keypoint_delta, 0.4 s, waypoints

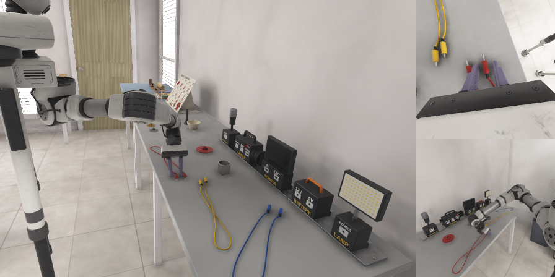R -102 524 954, 15 83 -53, -97 1 -25, 31. Base. Camera 540, 2 35 94, 100 -7 0

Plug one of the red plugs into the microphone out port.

R500501500470500492530500508 B500500500
